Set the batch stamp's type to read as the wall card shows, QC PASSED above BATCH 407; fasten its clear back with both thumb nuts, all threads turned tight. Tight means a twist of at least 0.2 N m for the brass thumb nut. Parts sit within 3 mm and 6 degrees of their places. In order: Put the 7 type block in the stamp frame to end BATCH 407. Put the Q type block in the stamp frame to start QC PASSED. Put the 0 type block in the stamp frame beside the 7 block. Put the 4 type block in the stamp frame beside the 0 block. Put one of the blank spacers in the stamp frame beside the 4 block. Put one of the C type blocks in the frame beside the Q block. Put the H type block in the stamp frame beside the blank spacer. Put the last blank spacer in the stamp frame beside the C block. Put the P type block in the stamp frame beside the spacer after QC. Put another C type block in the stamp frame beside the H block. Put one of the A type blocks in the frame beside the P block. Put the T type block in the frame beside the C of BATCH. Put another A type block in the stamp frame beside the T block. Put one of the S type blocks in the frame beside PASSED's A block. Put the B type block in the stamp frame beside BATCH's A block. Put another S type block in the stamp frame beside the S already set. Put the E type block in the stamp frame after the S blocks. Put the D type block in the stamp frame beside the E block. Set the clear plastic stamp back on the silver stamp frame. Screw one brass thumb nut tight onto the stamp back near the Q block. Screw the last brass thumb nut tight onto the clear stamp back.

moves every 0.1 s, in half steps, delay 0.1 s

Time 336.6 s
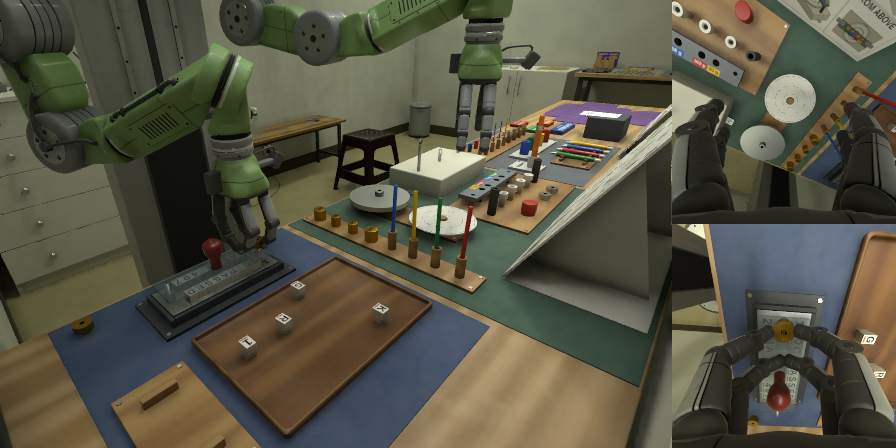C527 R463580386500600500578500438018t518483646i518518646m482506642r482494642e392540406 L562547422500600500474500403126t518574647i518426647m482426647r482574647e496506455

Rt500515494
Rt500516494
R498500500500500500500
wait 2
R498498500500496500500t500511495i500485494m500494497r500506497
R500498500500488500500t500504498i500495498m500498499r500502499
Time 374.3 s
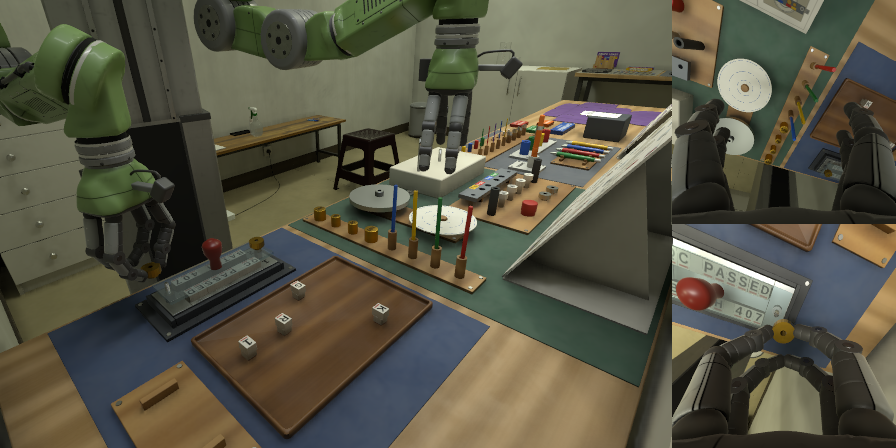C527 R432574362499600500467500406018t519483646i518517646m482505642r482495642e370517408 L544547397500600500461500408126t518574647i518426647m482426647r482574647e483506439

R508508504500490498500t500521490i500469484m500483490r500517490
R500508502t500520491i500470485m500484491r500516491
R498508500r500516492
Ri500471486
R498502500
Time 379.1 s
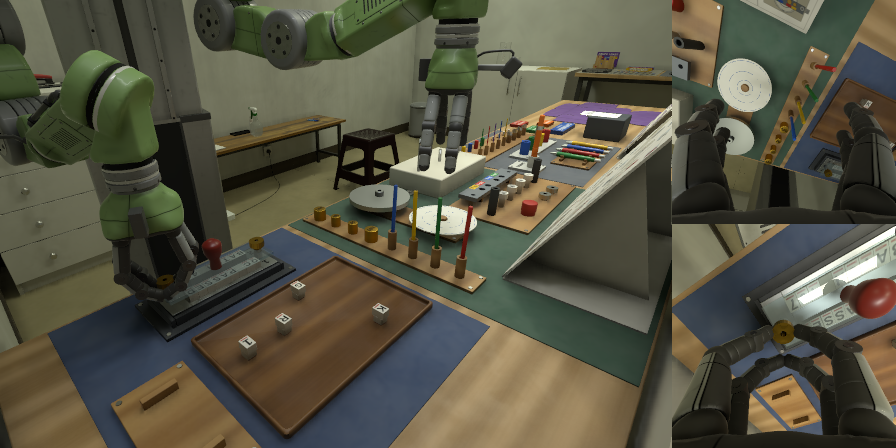C527 R439580357500600500597500523018t518483646i518517646m482505642r482495642e379535401 L544547397500600500461500408126t518574647i518426647m482426647r482574647e483506440

R480500507500622500500
R482500511500622500500t501518492i499473488m500487493r500513493
R484500513500620500500
R487500516500610500500
R492500514500590500500t500517492i499474488
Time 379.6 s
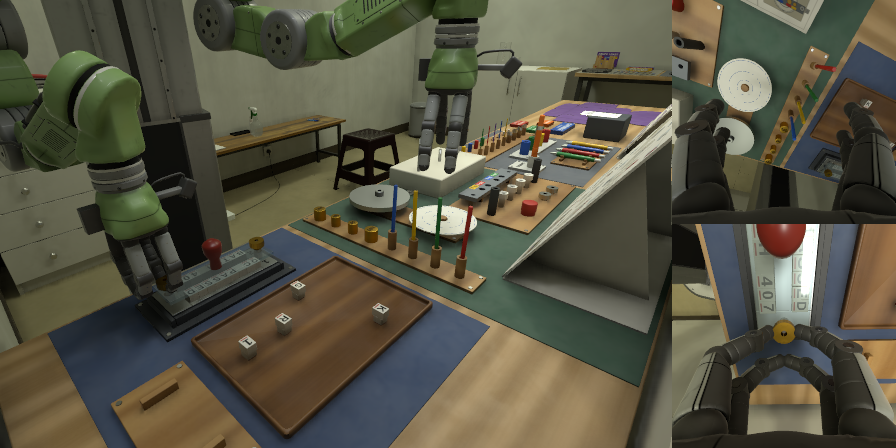C527 R435580358500600500565500424018t519483646i518517646m482505642r482495642e376538403 L544547397500600500461500408126t518574647i518426647m482426647r482574647e483506440

R496500510500554500500
R498498504500520500500
hold
Ri499473487
Rt500513495i499479491m500490495r500510495
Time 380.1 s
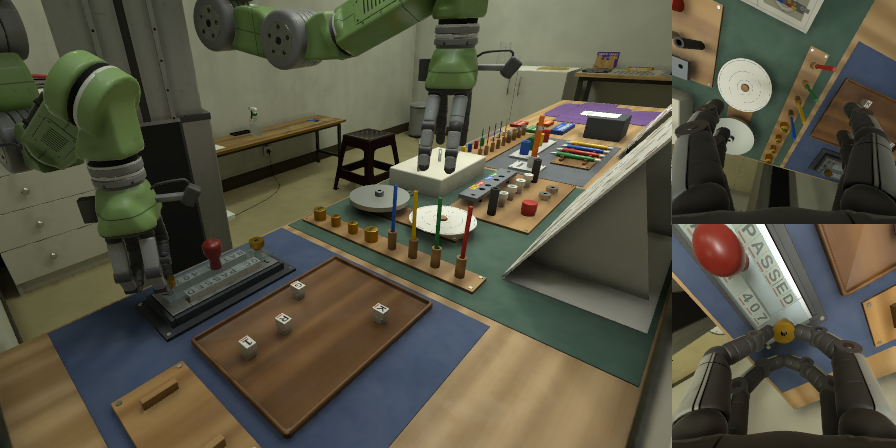C527 R434580360500600500528500404018t518483646i518517646m482505642r482495642e375539404 L544547397500600500461500408126t518574647i518426647m482426647r482574647e483506440

R498500500500496500500t500505499i500492498m500496499r500504499
R498500500500490500500t500499500i500501500m500501500r500499500
R500500498500470500500i500501500m500501500r500499500
R504500496500448500500t500499499i500502499m500501499r500499499
R510500496500418500500t500498500i500501500m500502500r500498500
R514498498500394500500t500497500i500502500m500503500r500497500
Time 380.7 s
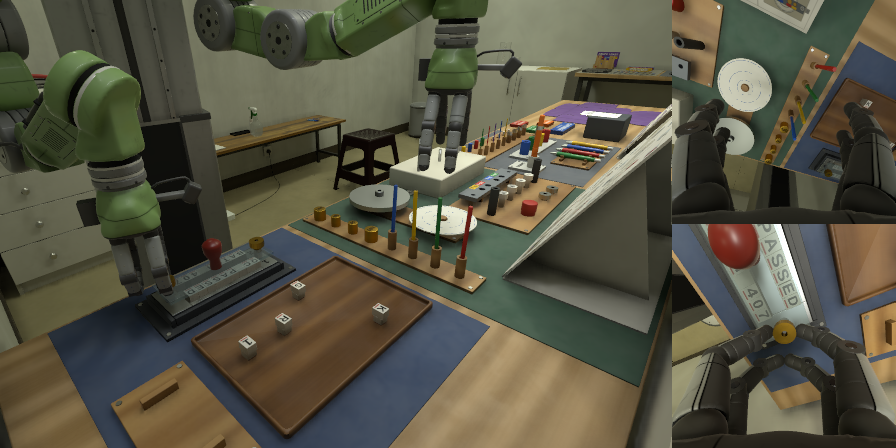C527 R434580359500600500547500412023t518481646i518521647m482507643r482493643e375539404 L544547398500600500461500408126t518574647i518426647m482426647r482574647e483506440

R516498501500380500500t500498500m500502500r500498500
R514498502500376500500t500501500i500501500m500503501r500497501
R510498504500378500500t500501500m500508502r500492502
R506498502500380500500t500500501m500509503r500491503
R506498502500378500500t500499501m500508503r500492503
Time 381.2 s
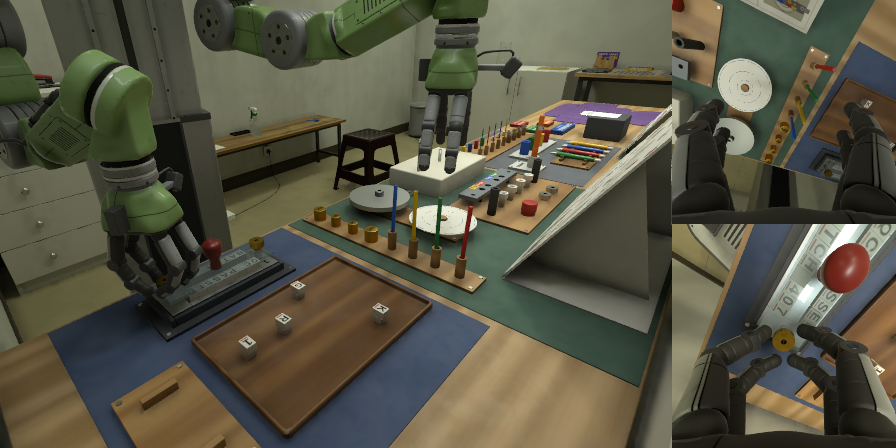C527 R438580359500600500600500493026t518480646i518522647m482512644r482488644e377536402 L544547398500600500461500408126t518574647i518426647m482426647r482574647e483506440

R506500504500378500500t500499500m500505502r500495502
R504500506500378500500t500499500m500503501r500497501
R504498508500378500500m500502500
R502498508500378500500
R500498508500378500500m500501500r500499500
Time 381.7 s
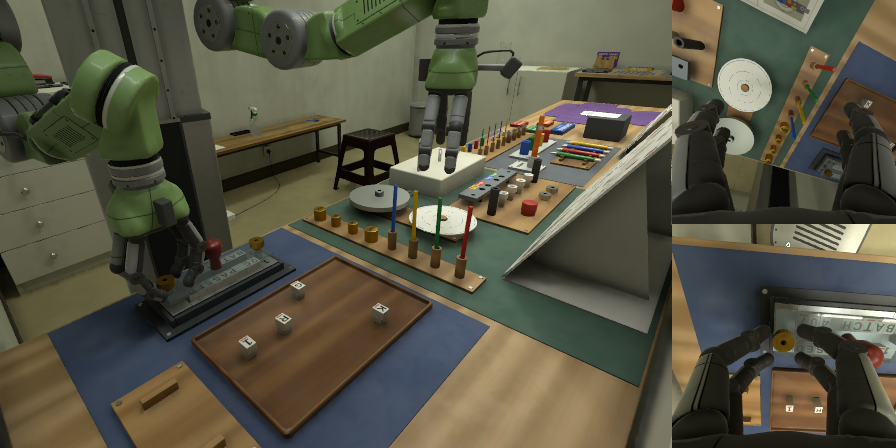C527 R440580360500600500553500585027t518479647i518522647m482521647r482479646e378534402 L544547397500600500461500408126t518574647i518426647m482426647r482574647e483506440

R498498508502378500500
R498500508502378500500
R496500508500378498500
R494498508500378498500
R492498508500380500500
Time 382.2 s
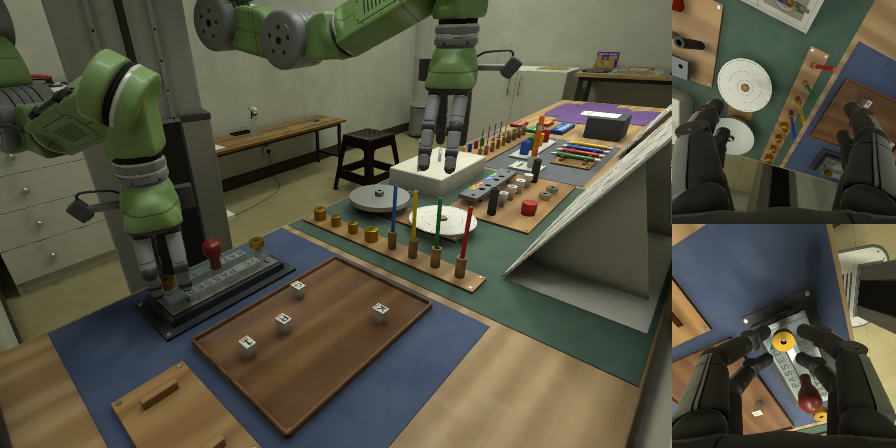C527 R440580362500600501450499587027t518478647i518522647m482521646r482479646e376530403 L544547397500600500461500408126t518574647i518426647m482426647r482574647e483506440

R492498506500380500500
R490500504500378500500
R490498502500378500500
R488500504500378500500
R486500504500378500500
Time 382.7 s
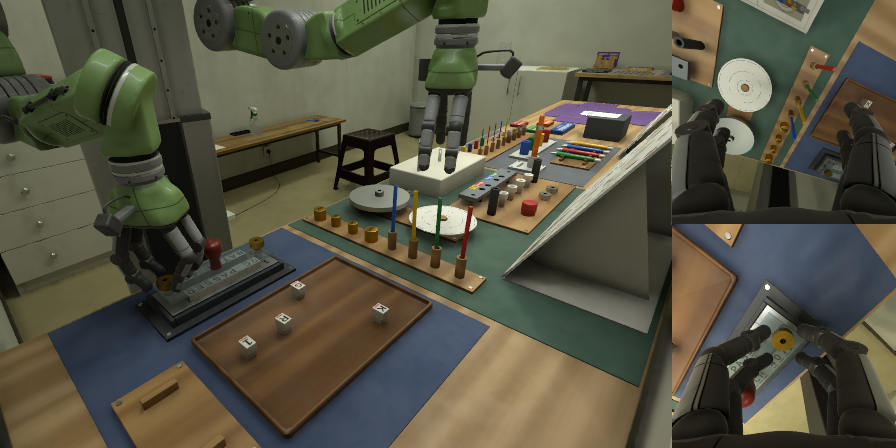C527 R438580363500600500400500497027t518478647i518522647m482521646r482479646e374527405 L544547398500600500461500408126t518574647i518426647m482426647r482574647e483506440

R484500501500378498500
R482498499500380500500
R482498495500392500500
R486498494500412500500
R492500496500448500500
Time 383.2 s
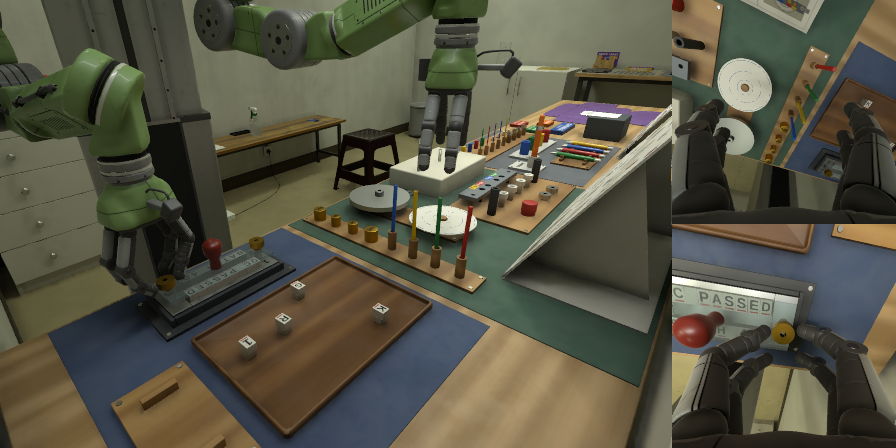C527 R434580363500600500453500412027t518478647i518522647m482521646r482479646e371523407 L544547398500600500461500408126t518574647i518426647m482426647r482574647e483506440

R498500498500480500500
hold
R498498502500500500500
R498498502
Rt500503500i500497500m500498500r500503500
R498500500500502500500t500505500i500494500m500495500r500505500
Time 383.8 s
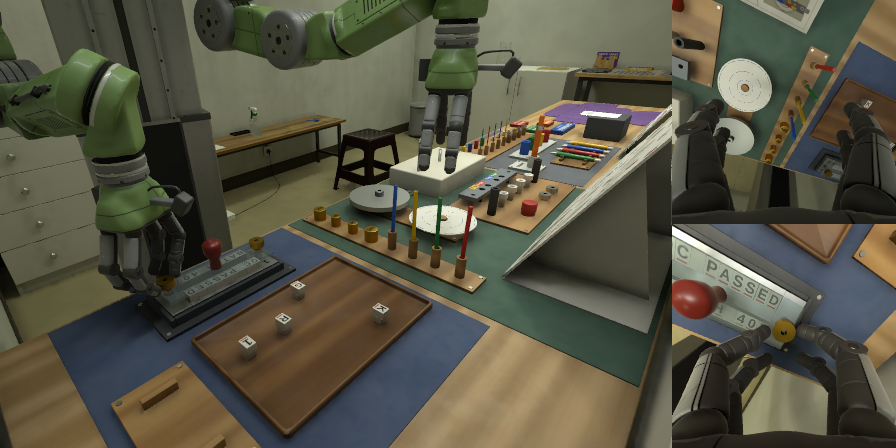C527 R434580362500600500474500403027t518478647i518522647m482521646r482479646e371522407 L544547397500600500461500408126t518574647i518426647m482426647r482574647e483506440

R498500500500504500500t500505500
R498500502500506500500t500501500i500498500m500496500r500504500
R498498502500514500500t500511495i500484493m500486494r500514494
R500500506500534500500t500522490i500470485m500473486r500528486
R502500508500556500500t500526487i500464480m500470482r500530482
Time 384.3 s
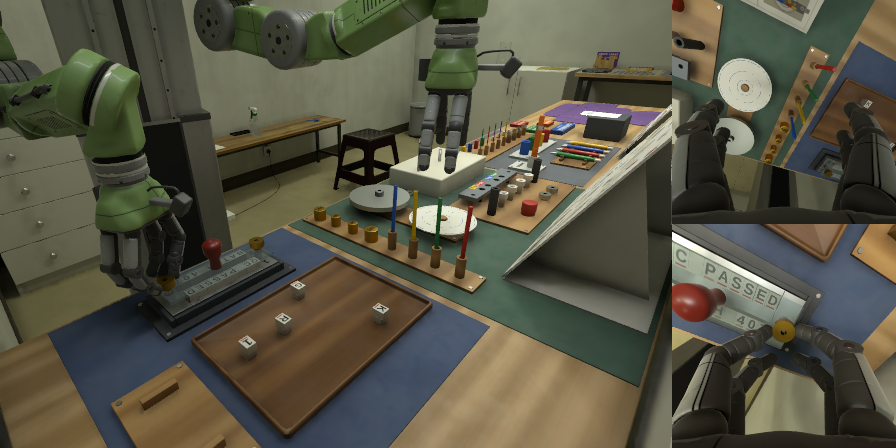C527 R434580362500600500471500404021t518482647i518519647m482516646r482484646e371522407 L544547398500600500461500408126t518574647i518426647m482426647r482574647e483506440

R506498512498586500500t500524488i500466482m500480488r500520488
R510498512498608500500t500524488m500480489r500519489
R514498510500618498500t500523489i500468483m500482490r500518490
R516498509500620498500i500469484m500483491r500517491
R516498505500622500500t500522490i500469485
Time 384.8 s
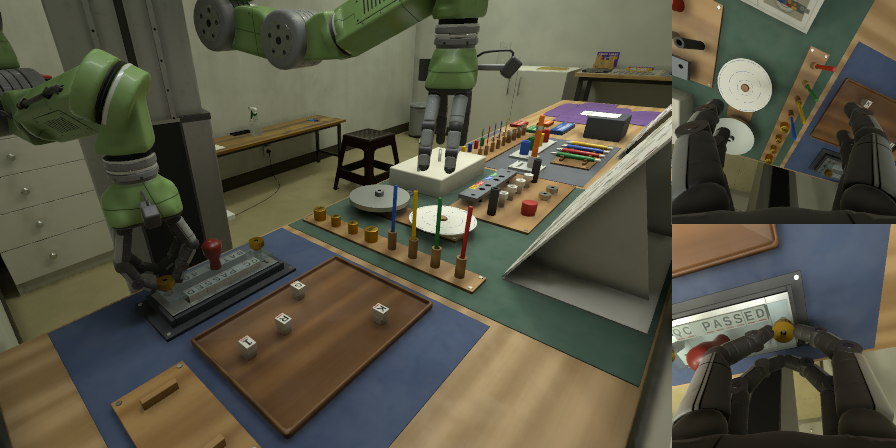C527 R436580365499600500417500444017t518483646i518517646m482505641r482495641e372525406 L544547398500600500461500408126t518574647i518426647m482426647r482574647e483506440

R516498501500622500500i500470485
R516498497498622500500i500470486m500484492r500516492
R514498492498622500500t501521491i500471486m500485492
R510498488500620500500r500515492
R508498486500620498500t501520492i500472487m500486493r500514493
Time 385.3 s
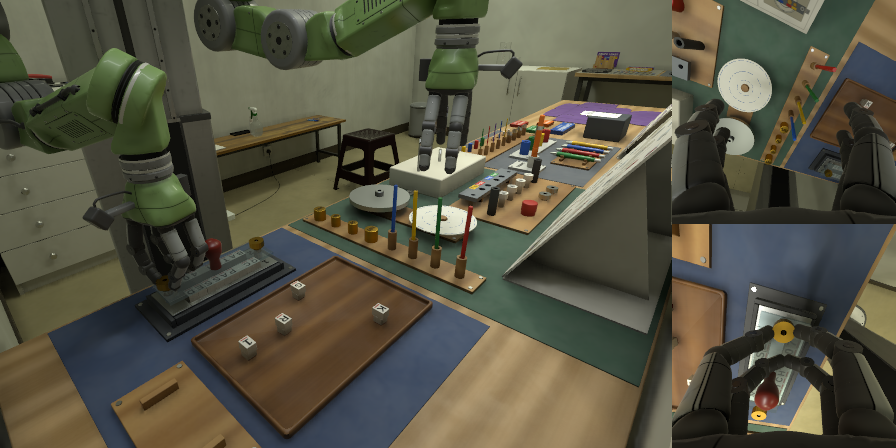C527 R441580365500600500417500555018t518483646i518517646m482506642r482495642e376530404 L544547398500600500461500408126t518574647i518426647m482426647r482574647e483506440

R505498484500622500500t500520492i500473488m500487494
R501498484500622500500t500519492i500474488m500488494r500512494
R497498482500622500500t500518493i500476490m500489495r500511495
R495498484500622500500t500516493i500478491m500491496r500509496
R490500486500622500500t500515494i500480492m500493497r500507497e504502496
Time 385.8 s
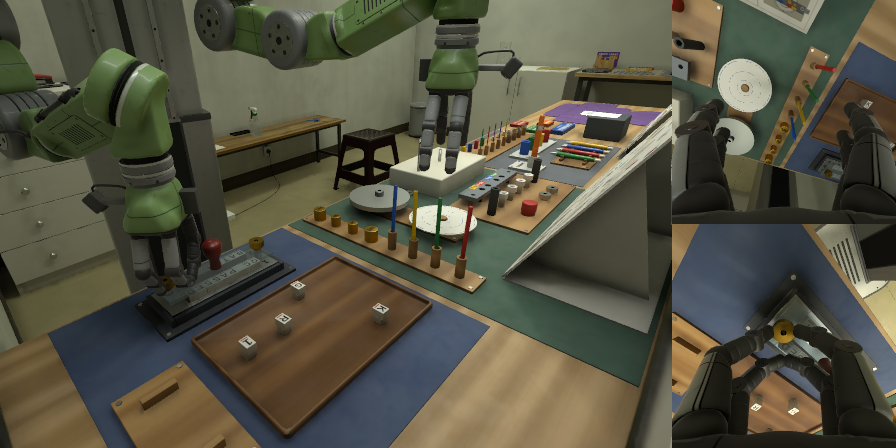C527 R443580360500600500508499600018t518483647i518517647m482506642r482495642e379533401 L544547397500600500461500408126t518574647i518426647m482426647r482574647e483506440

R486500488500620500500t501513494i500481492m500494497r500506497
R482498489500622500500t501513495i499482493m500495498r500505498
R482500493500622500500t501512495i499483493m500496498r500504498
R480500495500622500500
R478498499500620500500
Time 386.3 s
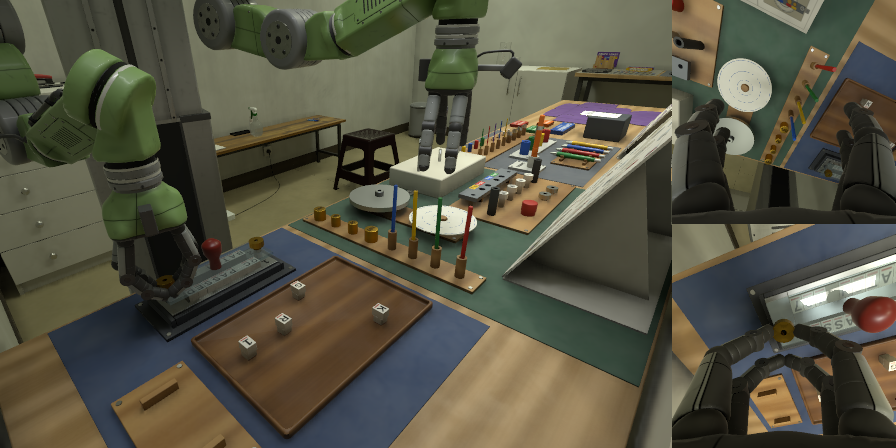C527 R440580357500600500587500550018t518483647i518517647m482506643r482494643e379535401 L544547397500600500461500408126t518574647i518426647m482426647r482574647e483506440

R478498505500620500500
R480500507500620500500t500513495i499482493m500494498r500506498
R484500511500622500500t500513495i499480492m500494497r500506497
R486498514500618500500t500514495m500493497r500507497
R487498516500606500500
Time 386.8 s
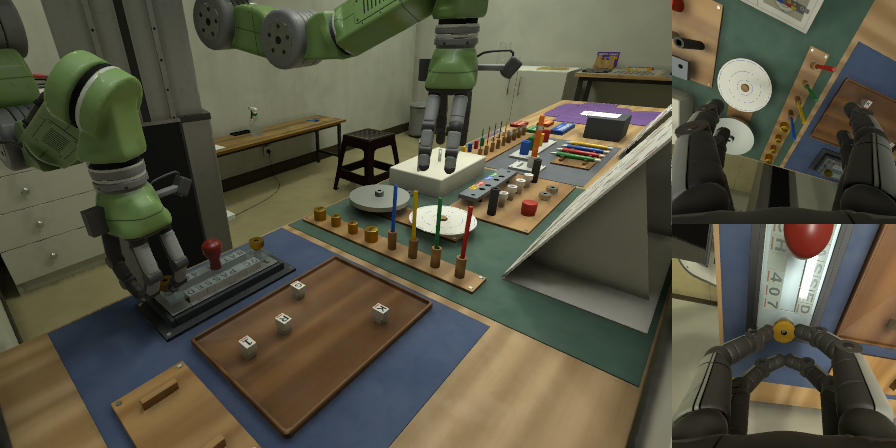C527 R435580357500600500579500439019t518483646i518518647m482506643r482494643e376538403 L544547397500600500461500408126t518574647i518426647m482426647r482574647e483506440

R492498514500588500500t500513495m500494497r500506497
R496498508500554500500t500512495i499482493m500495498r500505498
Rt500511496i499483494m500496499r500503499
Ri499484494m500497499
Rt500510496i499485494m500498499r500502499
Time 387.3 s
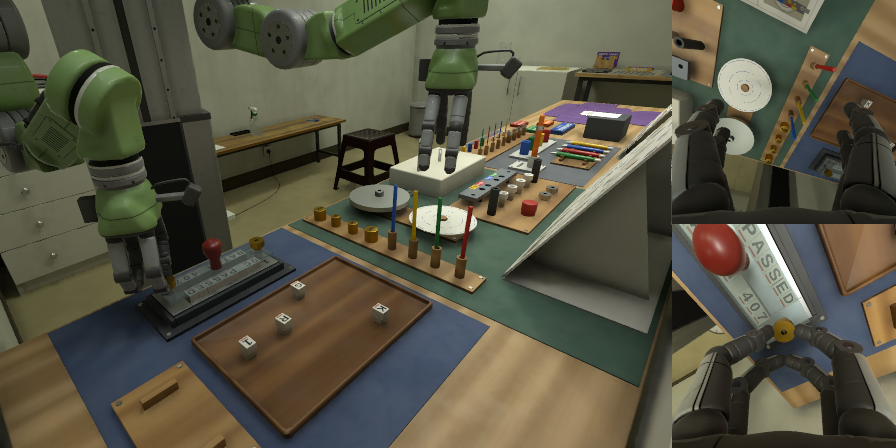C527 R434580360500600500528500404019t518483647i518518647m482507643r482494643e375539404 L544547398500600500461500408126t518574647i518426647m482426647r482574647e483506440

Ri499486495r500501499
Rt500509496i499487495m500499499
hold
Rt500510496i499485495m500498499r500503499
Rt500513495i499481493m500494497r500506497
Rt500515494i499479491m500491496r500509496
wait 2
R498498500500498498500t500508497i500489496m500496498r500504498
R498498498500490498500t500499500i500500501m500501500r500499500
R502498496500470500500i500501500
R504498496500448500500t500499500i500501500m500502500r500498500
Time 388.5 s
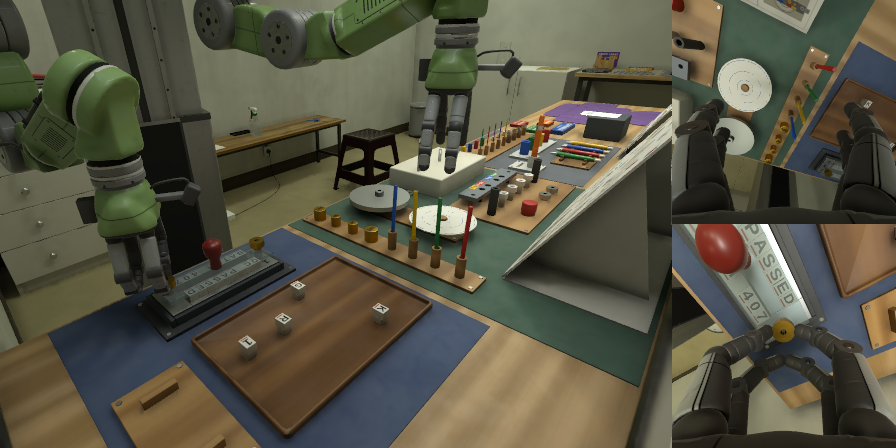C527 R434580359500600500533500406021t518481647i518519647m482507643r482493643e375539404 L544547398500600500461500408126t518574647i518426647m482426647r482574647e483506440

R510498496500418500500t500499500i500502499m500502500r500498500
R514500498500394500500t500498499i500502499m500503500r500497500
R514498500500380500500t500497499i500503499m500503500r500497500
R512498504500378500500t500499500i500502500m500506502r500493502
R508500504500378500500m500508503r500491503
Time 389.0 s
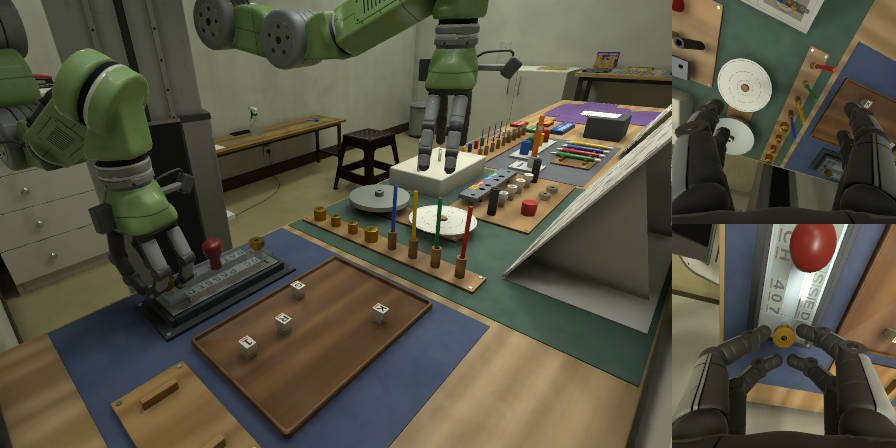C527 R437580359500600500592500462027t518478646i518522646m482511643r482490643e377537403 L544547397500600500461500408126t518574647i518426647m482426647r482574647e483506440

R508500502500378500500m500508503r500491503
R506498502500378500500i500499500m500506502r500494502
R506498504500378500500m500504501r500496501
R504498506500378500500
R504500508500378500500
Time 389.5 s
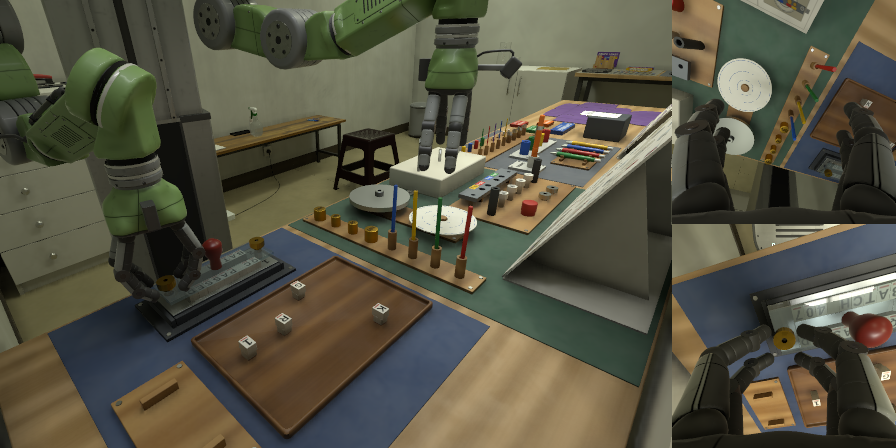C527 R439580359500600500577500564027t518479647i518522647m482520646r482479646e378535402 L544547397500600500461500408126t518574647i518426647m482426647r482574647e483506440

R502500508500380500500
R500500508500378500500m500501500
R498498508500378500500
R498498508500378500500
R496498510500380500500
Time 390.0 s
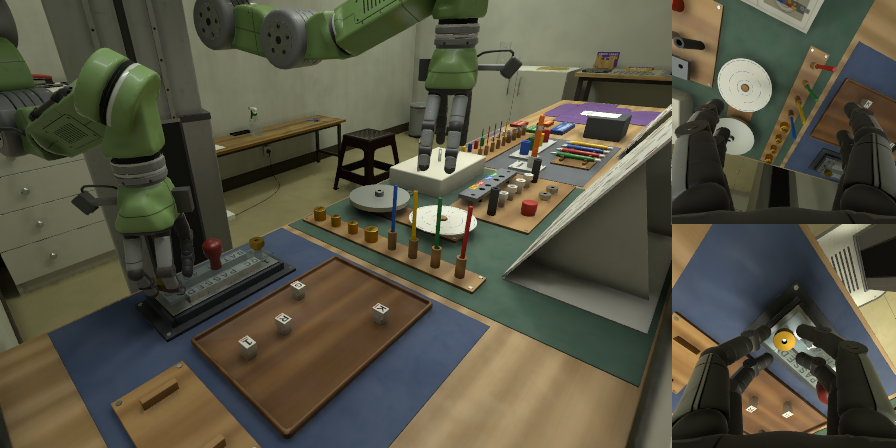C527 R440580361500600500480500598027t518479647i518522647m482521646r482479646e377532403 L544547398500600500461500408126t518574647i518426647m482426647r482574647e483506440

R494498508500378500500
R492500508500378500500
R492498506500378500500
R490498504500378500500
R490498502500378500500
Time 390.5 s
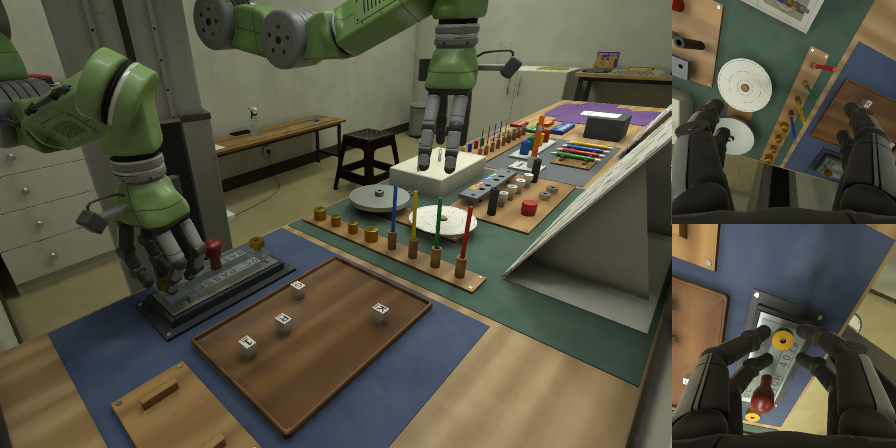C527 R439580363500600500404500529027t518479647i518522647m482522646r482479646e375529404 L544547398500600500461500408126t518574647i518426647m482426647r482574647e483506440

R488500502500378500500
R488500502500378500500
R484498501500378500500
R482498501500382500500
R482498497500394500500
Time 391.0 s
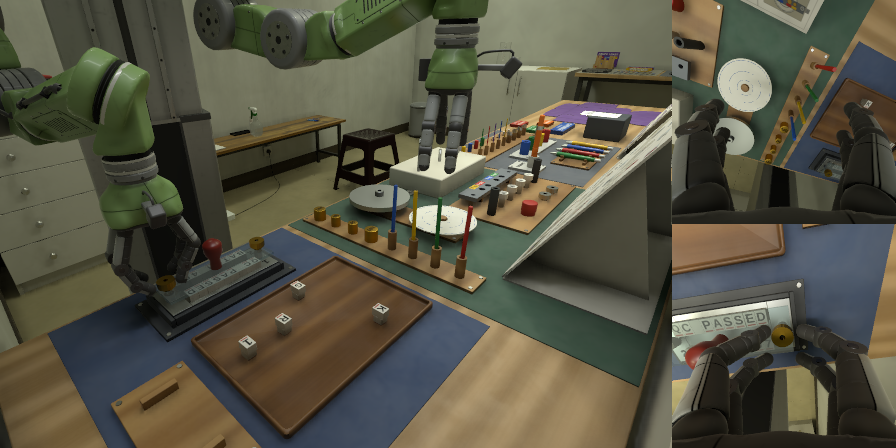C527 R436580363500600500430500429027t518479647i518522647m482522646r482479646e373525406 L544547397500600500461500408126t518574647i518426647m482426647r482574647e483506440

R486500494500412500500
R492500494500446500500
hold
R498500500500496500500
hold
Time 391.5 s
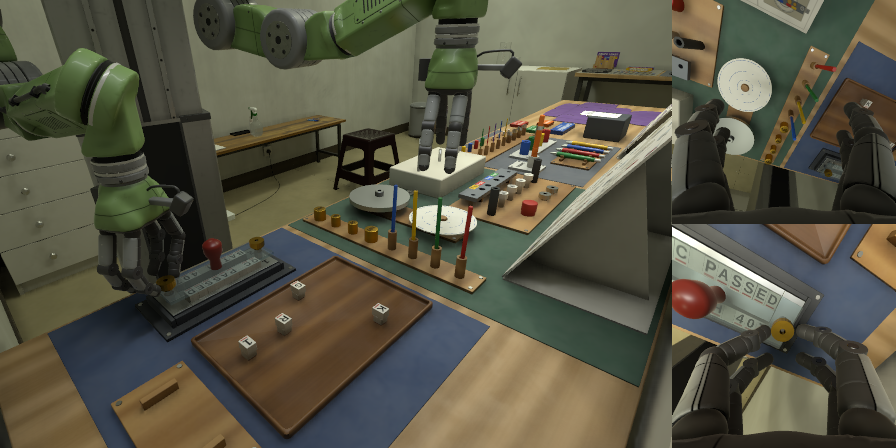C527 R434580362500600500474500403027t518479647i518522647m482522646r482479646e371522407 L544547397500600500461500408126t518574647i518426647m482426647r482574647e483506440

R498498502
R498498502500502500500t500503500i500497500m500498500r500502500
Rt500505500i500495500m500496500r500504500
R500500502500504500500t500505500r500504500
R500500502500508500500t500500499i500496500m500496500r500504500
R500500502500514500500t500506498i500492497m500494498r500506498
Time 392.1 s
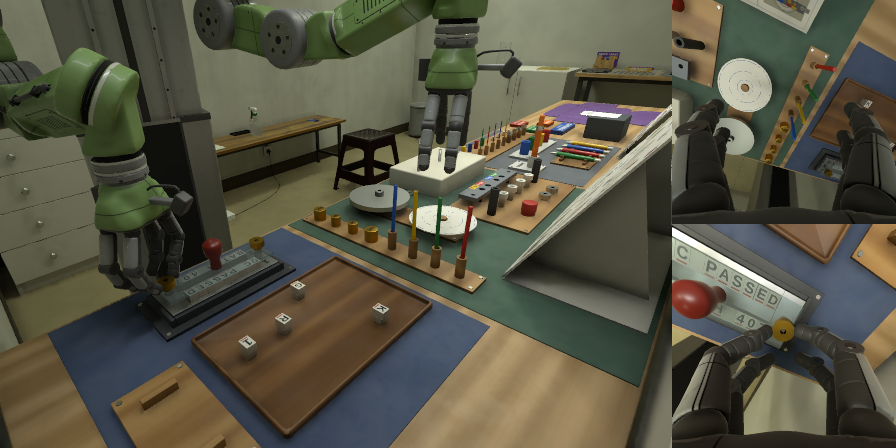C527 R434580362500600500473500404021t518481647i518519647m482519646r482482646e371522407 L544547398500600500461500408126t518574647i518426647m482426647r482574647e483506440

R502500506500532500500t500518493i500476490m500479491r500521491
R504498510500556500500t500528486i500464479m500467481r500533481
R508498512500586500500t500530484i500460476m500470481r500530481
R510498512500608500500t500528486i500462478m500477486r500523486
R512498510500618500500t501525488i500465481m500480489r500520489
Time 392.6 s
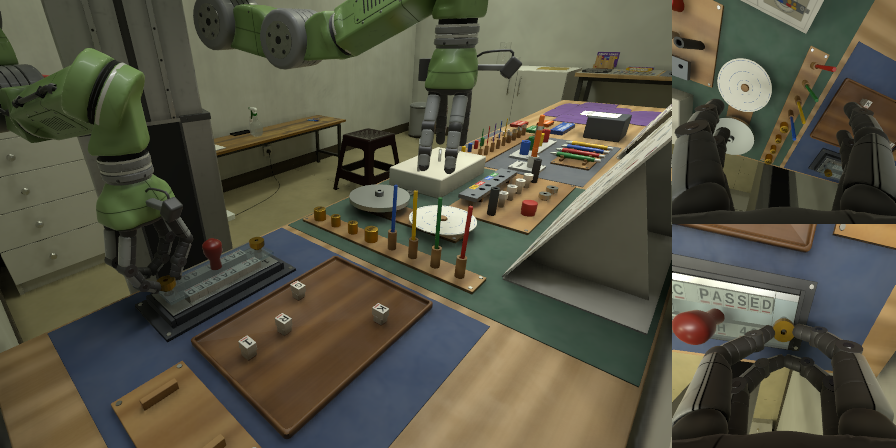C527 R434580363500600500446500416018t518483646i518517646m482505641r482495641e372524407 L544547397500600500461500408126t518574647i518426647m482426647r482574647e483506440

R514498508498620498500t501524489i500467483m500482491r500518490
R516498505498622498500t500523490i500468484m500483492r500517491
R516498501500622500500t500521491i500470485m500485492r500516492e514508490
R516498497500622500500i500471487m500486493r500514493
R514498492500622500500t500519492i500474488m500489494r500512494
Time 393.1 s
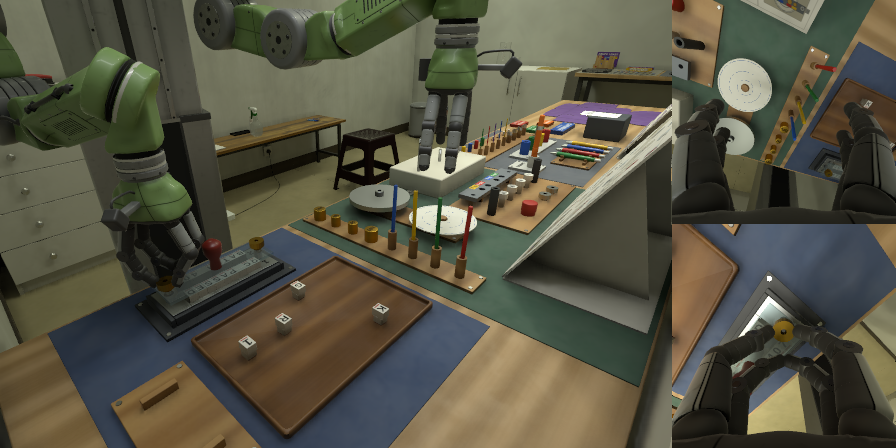C527 R439580365500600500401500515018t518483646i518517646m482505642r482495642e374528405 L544547398500600500461500408126t518574647i518426647m482426647r482574647e483506440

R512498490500622500500t500517493i500476489m500490495r500510495
R508498486500622500500t500516494i500477490m500492496r500509496
R507498484498620500500t501515494i500478491m500493497r500507497
R503500484498620500500i500479492m500494497
R499500484500622500500t500514494i500480492r500506497
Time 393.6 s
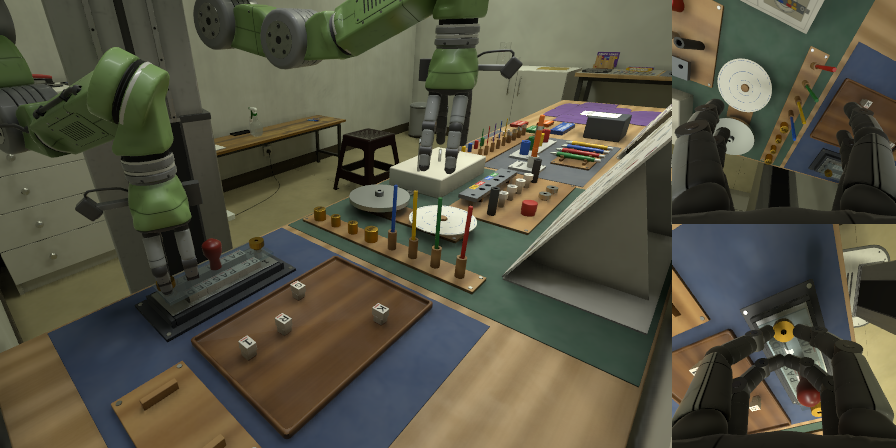C527 R442580363500600501457499590018t518483647i518517646m482506642r482494642e378531402 L544547397500600500461500408126t518574647i518426647m482426647r482574647e483506440

R495500484500622500500t500513495i500481493m500495498r500505498
R491498484500622500500i500482493m500496498
R486500486500620500500
R484500489500620500500r500504498
R482498493498622500500
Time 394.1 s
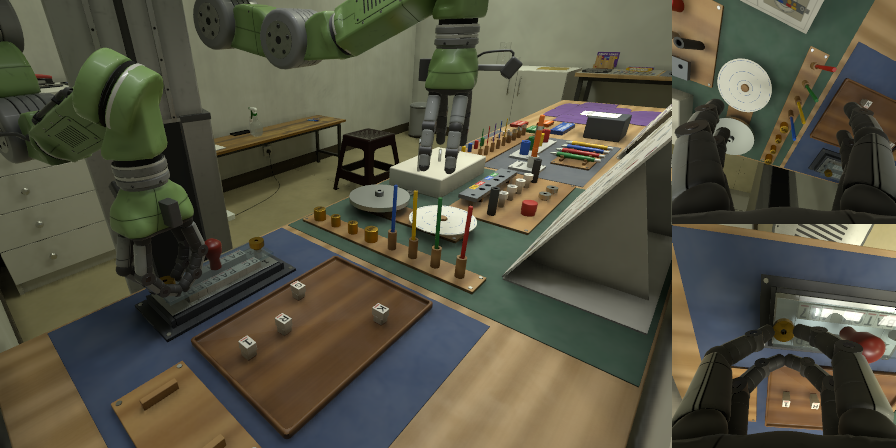C527 R442580358500600501567500574019t518483647i518518647m482507643r482494643e380534401 L544547397500600500461500408126t518574647i518426647m482426647r482574647e483506440

R480498495500622500500
R480500499500620500500
R480500503500620500500
R482500507500620500500
R484500511500622500500
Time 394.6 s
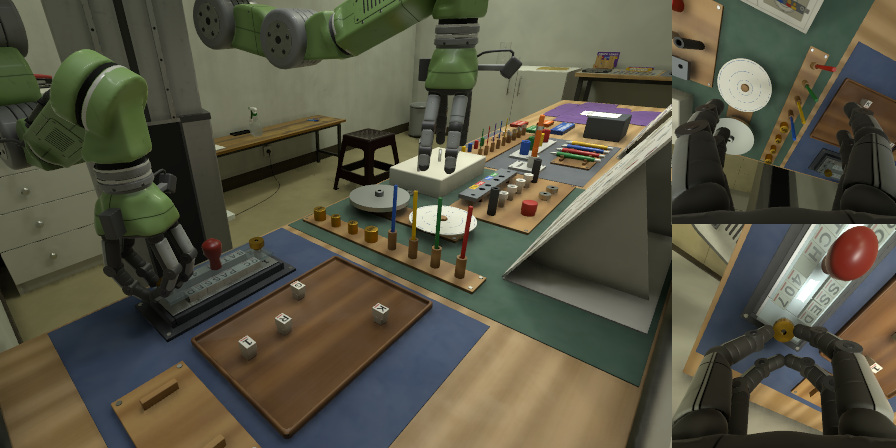C527 R437580356500600500597500477019t518483647i518518647m482506642r482494643e378537402 L544547397500600500461500408126t518574647i518426647m482426647r482574647e483506440

R486500514500620500500
R490498514500608500500
R492498512500588500500
R496500508500552500500
R498500504500520500500
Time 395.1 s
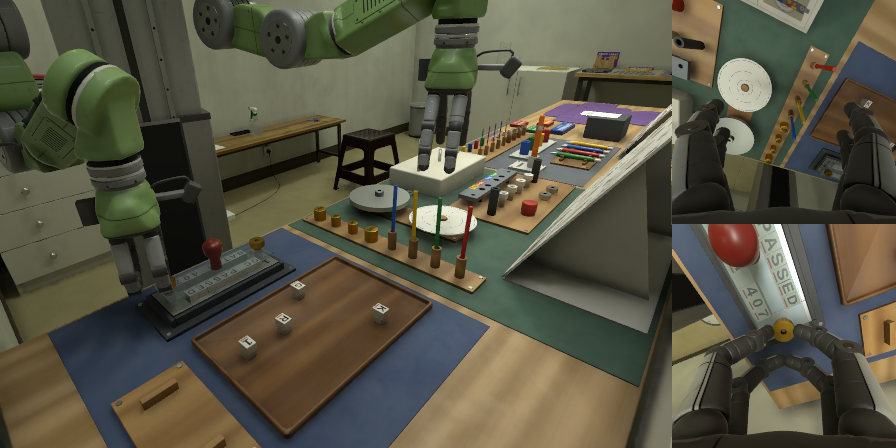C527 R434580359500600500542500409019t518483647i518518647m482506642r482494643e375539404 L544547398500600500461500408126t518574647i518426647m482426647r482574647e483506440

hold
hold
R498500500500496500500t500510497i500486495m500497499r500503499
R500498500500488500500t500503499i500495499m500499500r500501500
R502498498500470500500t500499500i500501500m500501500r500499500
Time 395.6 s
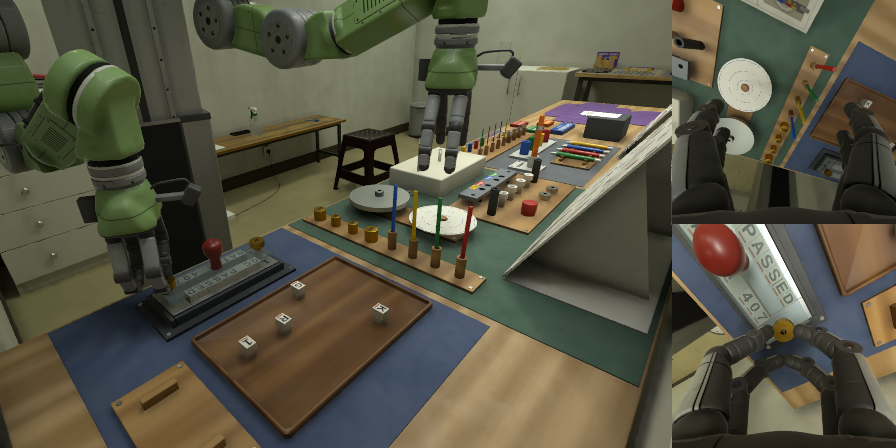C527 R434580360500600500528500404019t518483647i518518647m482507642r482494643e375539404 L544547397500600500461500408126t518574647i518426647m482426647r482574647e483506440

R504500496500448500500i500501500m500501500r500499500
R510500496500418500500t500498500i500501500m500502500r500498500
R514500498500394500500t500498500i500502500m500502500r500497500
R514498500500380500500t500496500i500503500m500504500r500496500
R512498502500378500500t500498500m500505501r500495501
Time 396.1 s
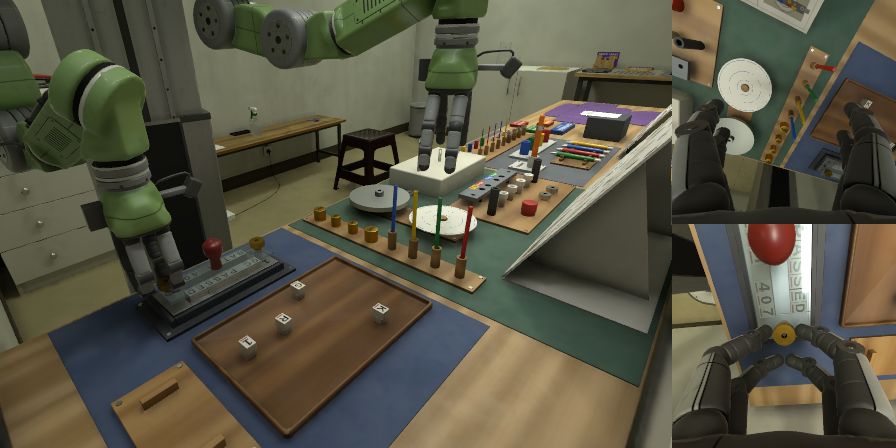C527 R436580359500600501568501426024t518480647i518520647m482508643r482492643e377538403 L544547397500600500461500408126t518574647i518426647m482426647r482574647e483506440

R510498504500378500500i500501499m500508502r500492502
R508500502500378500500m500508503r500492503
R506500502500378500500m500507502r500493502
R506498504500378500500r500495501
R504498506502378500500m500503501
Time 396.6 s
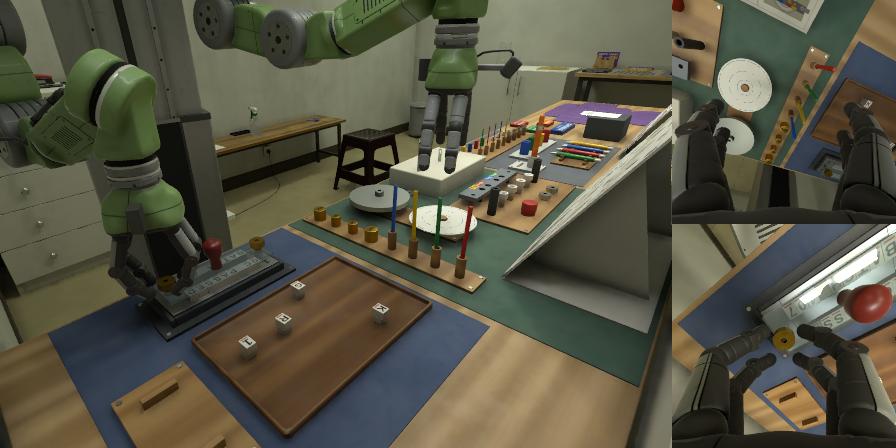C527 R439580359499600500594501535028t518478647i518522646m482519646r482482646e378536402 L544547398500600500461500408126t518574647i518426647m482426647r482574647e483506440

R504498508502378500500
R502500508500380500500
R500500508500378498500
R498500508500378500500
R496498510500378500500
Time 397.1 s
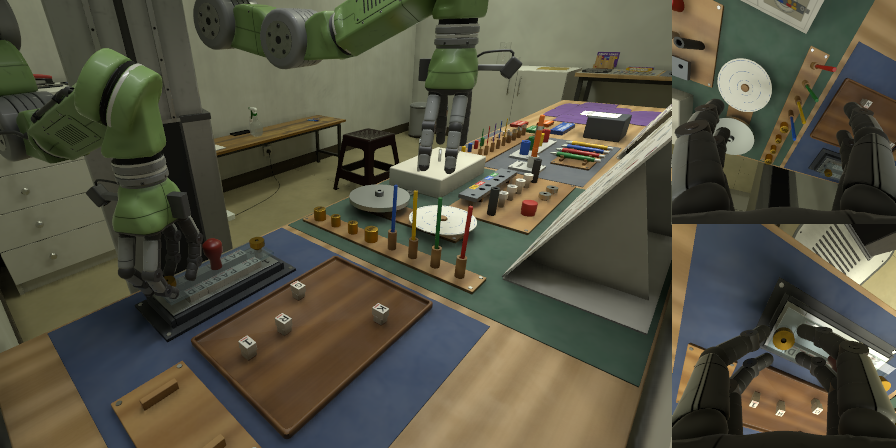C527 R440580361500600500513500599028t518478647i518522646m482521647r482479646e378533402 L544547398500600500461500408126t518574647i518426647m482426647r482574647e483506440

R496498510500378500500
R494498508500378500500
R492498506500378500500
R490500506502378500500
R490500504502380500500
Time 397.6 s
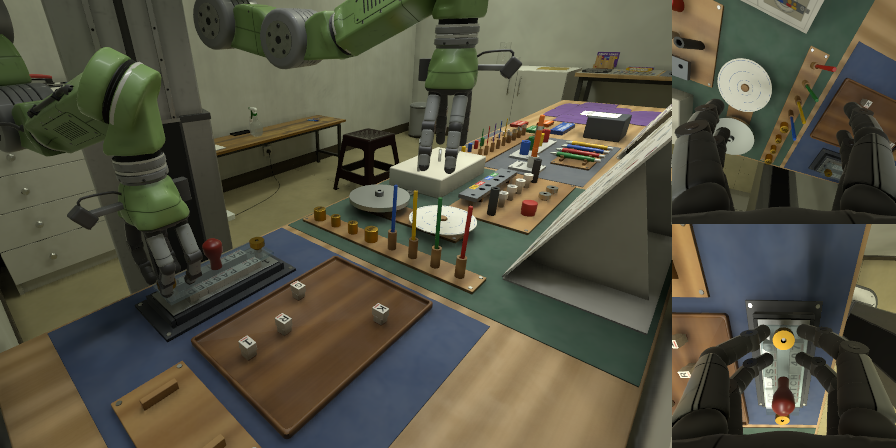C527 R439580362500600500418500558028t518478647i518522646m482521647r482479646e376530404 L544547398500600500461500408126t518574647i518426647m482426647r482574647e483506440

R490500502500380500500
R490498502500378498500
R488498504500378498500
R484498503500378500500
R480500499500380500500
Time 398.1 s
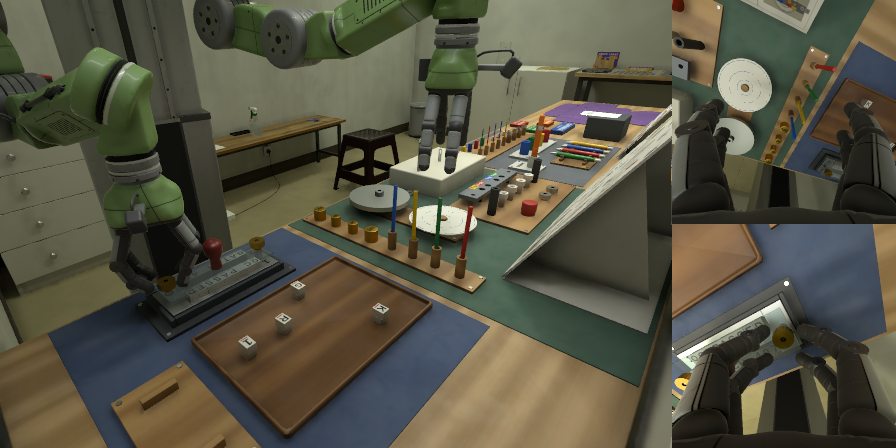C527 R437580363500600500410500456028t518478647i518522646m482521647r482479646e373526405 L544547397500600500461500408126t518574647i518426647m482426647r482574647e483506440

R482500495500392500500
R488500494500412500500
R494498496500448500500e500482500 Le500502500
R496498498500480500500
hold
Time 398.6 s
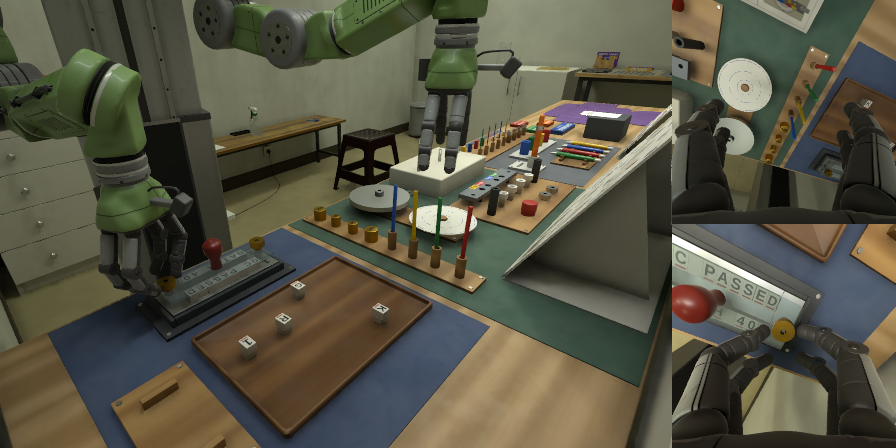C527 R434580362500600500470500405028t518478647i518522646m482521647r482479646e372522407 L544547398500600500461500408126t518574647i518426647m482426647r482574647e483506440

hold
Rt500504499i500498500m500497500r500502500
R500500502500504500500t500507499i500496500m500495500r500504500
R500500502500508500500
R500498504500514500500t500499500i500496500m500496500r500504500
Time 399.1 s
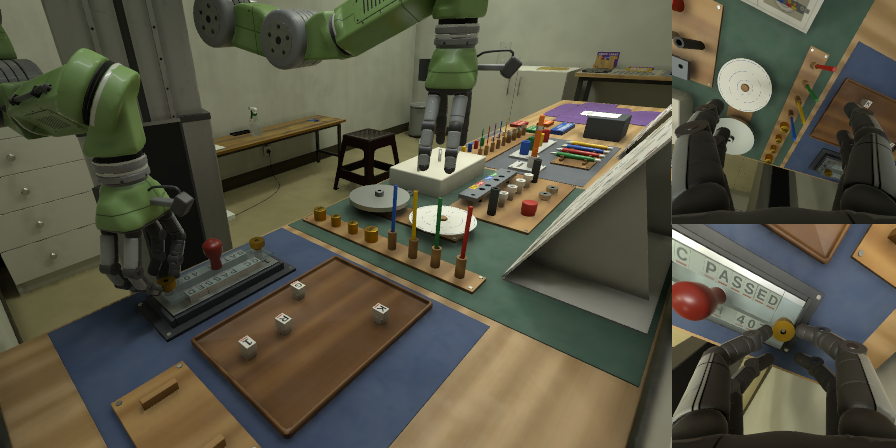C527 R434580362500600500472500404022t518481647i518520646m482518647r482481646e372522407 L544547398500600500461500408126t518574647i518426647m482426647r482574647e483506440

R500498504498532500500t500505498i500493498m500493498r500506498
R502500508498556500500t500518493i500477491m500478490r500521491
R506500512500586498500t500528486i500464480m500466480r500533481
R510498512500608498500t500530484i500462477m500470480r500530481
R514498510500618500500t500528486i500463479m500476485r500524486
